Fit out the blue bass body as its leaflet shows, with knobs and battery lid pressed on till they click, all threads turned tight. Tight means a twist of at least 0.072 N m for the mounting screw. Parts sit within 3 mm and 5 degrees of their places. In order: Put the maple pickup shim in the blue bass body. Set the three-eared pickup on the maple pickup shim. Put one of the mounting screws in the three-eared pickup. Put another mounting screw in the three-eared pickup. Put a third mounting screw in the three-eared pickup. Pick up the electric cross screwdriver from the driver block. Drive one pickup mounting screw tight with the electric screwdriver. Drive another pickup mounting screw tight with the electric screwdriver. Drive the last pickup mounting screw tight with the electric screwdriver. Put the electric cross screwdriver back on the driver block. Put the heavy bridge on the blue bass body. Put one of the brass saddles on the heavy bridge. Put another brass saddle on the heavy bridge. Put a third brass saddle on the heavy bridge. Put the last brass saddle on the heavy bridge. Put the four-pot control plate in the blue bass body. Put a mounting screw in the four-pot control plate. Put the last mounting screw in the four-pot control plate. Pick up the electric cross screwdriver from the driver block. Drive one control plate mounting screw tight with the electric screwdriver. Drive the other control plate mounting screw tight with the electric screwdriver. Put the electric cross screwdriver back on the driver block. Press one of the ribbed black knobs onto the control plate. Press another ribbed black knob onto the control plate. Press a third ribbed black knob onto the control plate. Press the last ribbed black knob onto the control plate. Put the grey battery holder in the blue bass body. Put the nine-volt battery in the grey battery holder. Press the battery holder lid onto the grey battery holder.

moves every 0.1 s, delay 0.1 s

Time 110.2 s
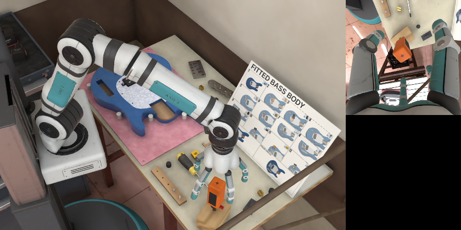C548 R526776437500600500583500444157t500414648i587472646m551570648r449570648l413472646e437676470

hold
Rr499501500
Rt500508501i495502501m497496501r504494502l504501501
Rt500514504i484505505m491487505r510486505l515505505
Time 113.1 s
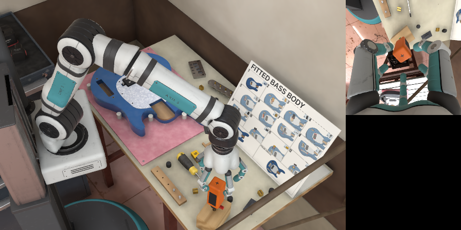C548 R526776437500600500583500444081t500451646i546485646m529539646r471539647l454485646e437676470

R497525501501499500500t500504500i495501500
R498533501t500504500i496501500m497496500r503496500l504501500
R499538500t500504500i496501500m497496500r503496500l504501500
R499539500t500504500i496502500r503496500l504501500
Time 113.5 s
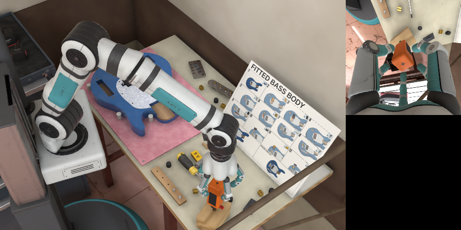C548 R525788437500600501583501445070t500457646i541486646m525535646r475535647l458486646e442678468

R499536500t500504500i496502500m498497500r503496500l504501500
R499528500t500504500i496501500m498497500r503496500l504501500
R498517500t500504500i496501500m498497500r503496500l504501500
R498507500t500504500i496501500m498497500r503496500l504501500
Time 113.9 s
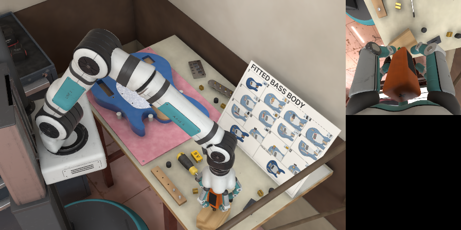C548 R525803437499600501583501445060t500462646i536488646m523531646r478530647l463488646e448682466

Rt500504500i496501500m498497500r503496500l504502500
Rt500504500i496501500m498497500r503496500l504502500
Rt500504500i496501500m498497500r503496500l504502500
Rt500504500i496501500m498497500r503496500l504501500
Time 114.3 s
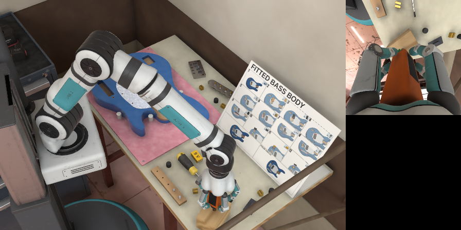C548 R525804437500600501583501445050t500467646i532489646m520528646r481525647l467490646e448682466

Rt500504500i496502500m498497500r503496500l504501500
Rt500499500i496502500m498497500r500499500l504501500
Ri501500500m498497500r500500499l504501500
Rm497497500r500500499l504501500
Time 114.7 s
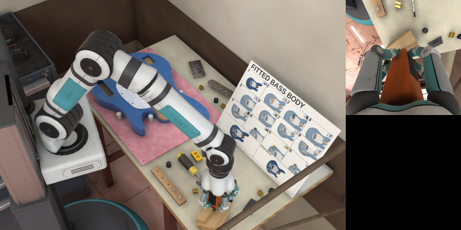C548 R525804437500600501583501445046t500468647i529491647m518525646r482524647l472491646e448682466

Ri501500500m497496500l504501500
Rt500505499i493502498m496495498r504494498l505502498
Rt500518492i475508487m486481487r515479487l522508487
Rt500529484i462512474m477469473r523468474l536512473
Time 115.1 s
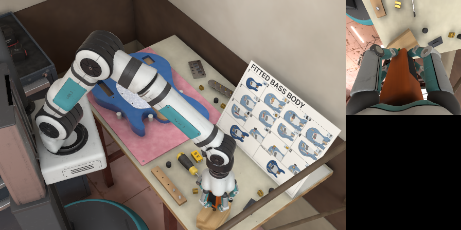C548 R525804437500600501583501445041t500469646i528491646m516522646r484522646l475492646e448682466

Rt500532480i458513468m476465468r525465468l541513467
Ri459512469m478467470r523466469l540512468
Ri460512470m479467471r522467470l540512469
R499496500
Rr521466470
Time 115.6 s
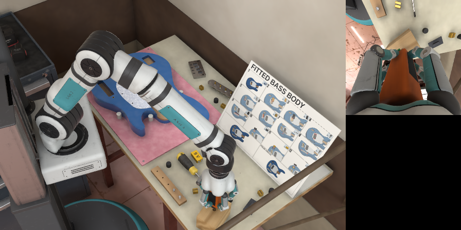C548 R525804437500600501583501445038t500470645i527492645m514521645r486521645l476493645e448682466

hold
hold
R499486500
R499472500
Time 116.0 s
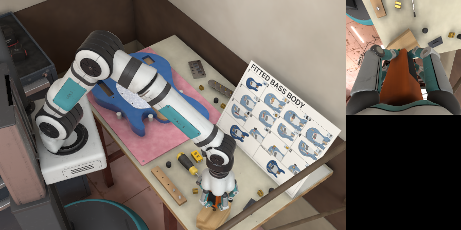C548 R525803437500600501583501445038t500470645i527492645m514521645r486521645l476493645e447681466

R499458500
R498452502m480466471l540511469
R491456514
R483467527
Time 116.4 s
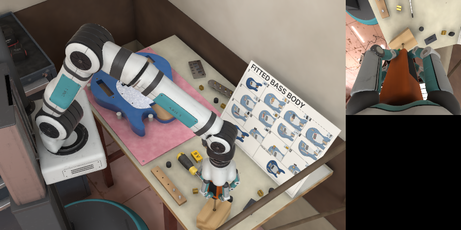C548 R525786438500600500583500445038t500470645i527492645m514521645r486521645l476493645e438676470

R477480538
R474490544500500500500m480466472r520465471
R472496546i459511469
R472498545
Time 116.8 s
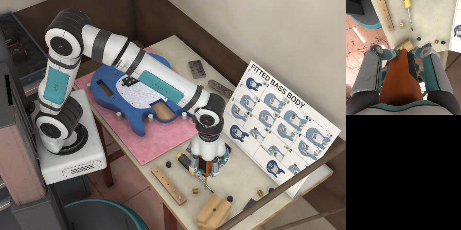C548 R515779456500600500583500445038t500470645i527492645m514521645r486521645l476493645e424671478

R472499545
R472499545
R473499545
R473499546m481466473r519465471
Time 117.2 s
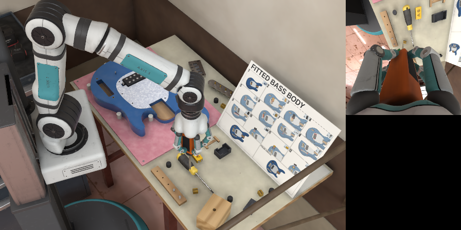C548 R503779476500600500583500445038t500470645i527492645m514521645r486521645l476493645e411668482

R473499546
R473499545
R473499545
R473498545
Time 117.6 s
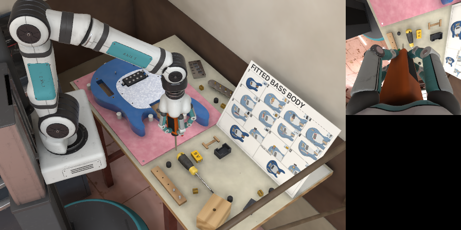C548 R491779496500600499583499445038t500470645i527492645m514521645r486521645l476493645e401668482

R473498545m482466473l540511469
R473499545
R473499545
R474499545
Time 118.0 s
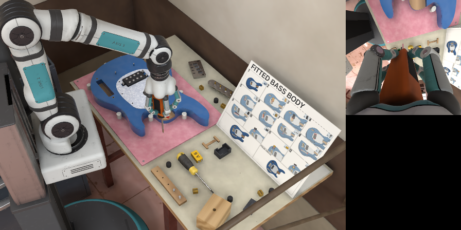C548 R478779519500600499583499445038t500470645i527492645m514521645r486521645l476493645e397668479

R474499546
R474499546
R474499546m483466474r518465472
R474498545
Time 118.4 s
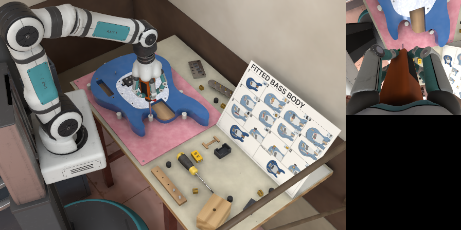C548 R467779537501600499583499445038t500470645i527492645m514521645r486521645l476493645e399668479

R474498545
R474499546
R474499546
R474499546
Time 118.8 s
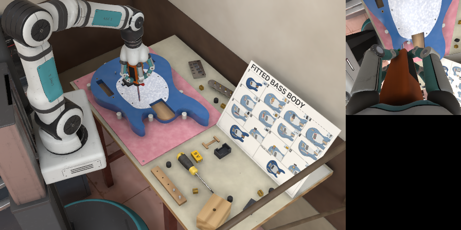C548 R454779559501600499583499445038t500470645i527492645m514521645r486521645l476493645e405668484

R474499546
R474499546t500532480i459511468m484466475r517465472
R474501544
R476503541
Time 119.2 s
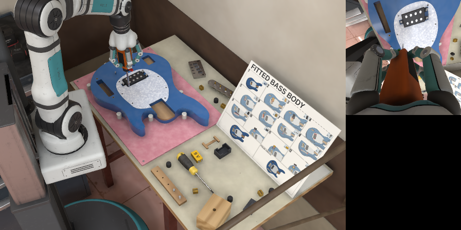C548 R444779577501600499583499445038t500470645i527492645m514521645r486521645l476493645e409669496

R483506530
R491508517
R496505506
hold
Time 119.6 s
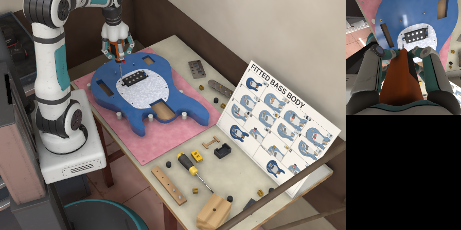C548 R438783588500600500583499445038t500470645i527492645m514521645r486521645l476493645e410671503

hold
Rm485466475r516464472l540510468
hold
hold
R501499499
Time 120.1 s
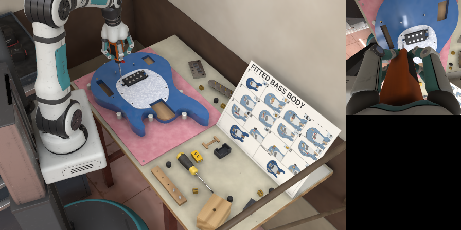C548 R438783588500600500583500445038t500470645i527492645m514521645r486521645l476492645e410671503

R501500498
hold
hold
hold
Ri458511468m486466476r515464473
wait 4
R501506501
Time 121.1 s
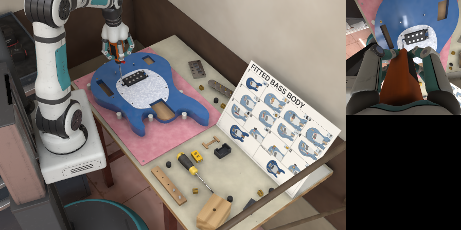C548 R438783588500600500583500445038t500470645i527492645m514521645r486521645l476492645e410671503

R502513502
R502514502
R501511500t500532479i458511467m487466477r514464473
R500508499
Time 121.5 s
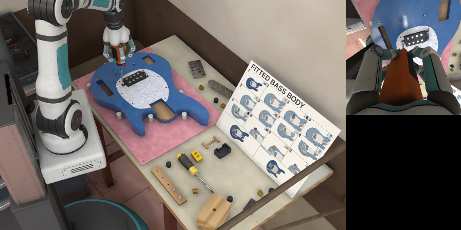C548 R439789589500600500583500445038t500470645i527492645m514521645r486521645l476492645e412672507

R500504499
R499503499
R499503499
hold
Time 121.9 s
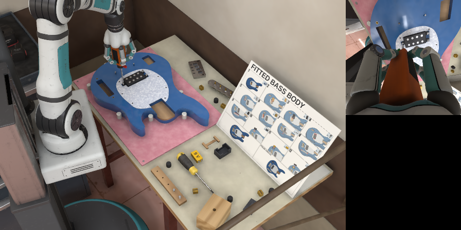C548 R439791589500600500583500445038t500470645i527492645m514521645r486520645l476492645e412672508

R500504499
hold
hold
R499504498m488466477l541511468
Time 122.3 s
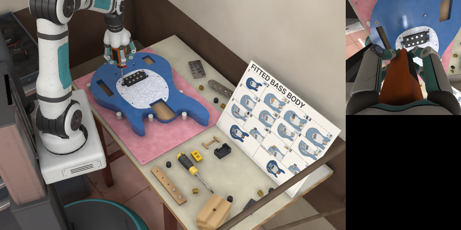C548 R439791590500600500583500445038t500470645i527492645m514521645r486520645l476492645e412672509

hold
hold
hold
hold
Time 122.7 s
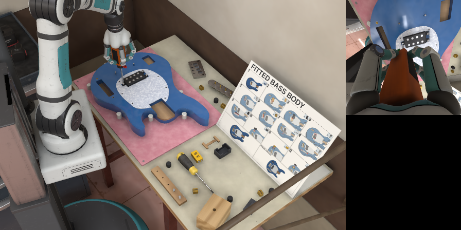C548 R439791590501600500583499445038t500470645i527492645m514521645r486520645l476492645e412672508

hold
Rt500533479m489467478r513465474
hold
hold
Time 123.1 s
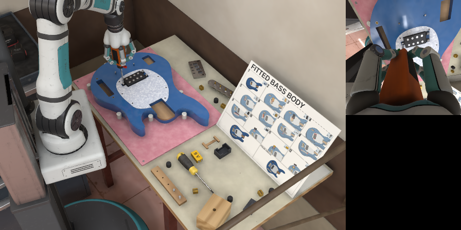C548 R439791590501600500583499445038t500470645i527492645m514521645r486520645l476492645e412672508

hold
hold
hold
hold
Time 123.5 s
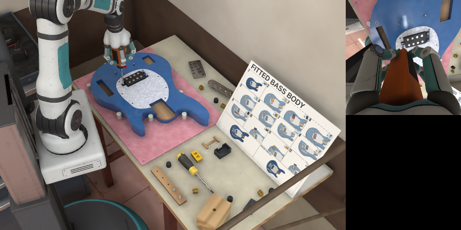C548 R439791590501600500583500445038t500470645i527492645m514521645r486520645l476492645e412672508

R500503498
hold
hold
hold
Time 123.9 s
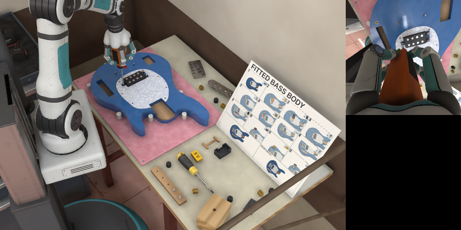C548 R439791589500600500583500445038t500470645i527492645m514521645r486520645l476492645e412672508

R499503499
hold
Rm490467479r512464474l541510468
R500503498
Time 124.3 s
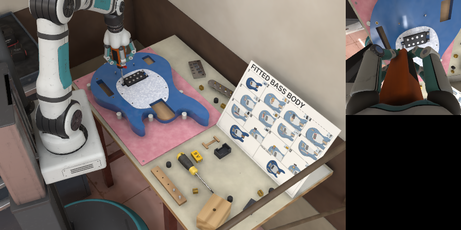C548 R439791590501600500583499445038t500470645i527492645m514521645r486520645l476492645e412672509

hold
hold
hold
hold
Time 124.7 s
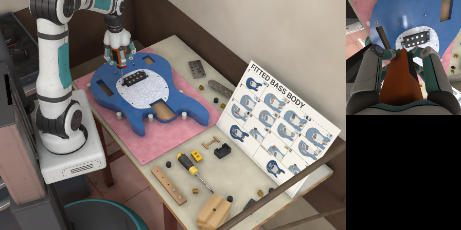C548 R439791589500600500583500445038t500470645i527492645m514521645r486520645l476492645e412672509

R499503498
hold
hold
R500504499i457511466m491467480r512464475
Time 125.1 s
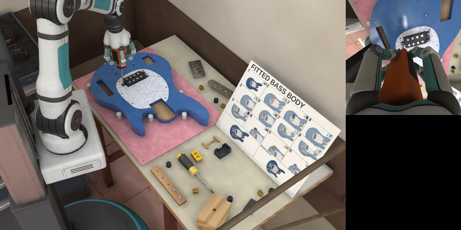C548 R439791589501600500583500445038t500470645i527492645m514521645r486520645l476492645e412672509

hold
hold
hold
hold
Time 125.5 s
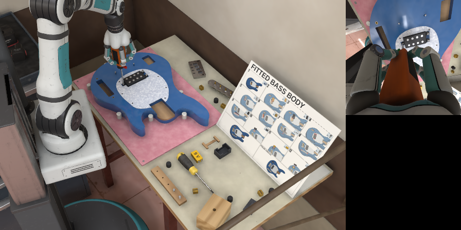C548 R439792590501600500583499445038t500470645i527492645m515521645r486520645l476492645e412672509

hold
hold
hold
hold
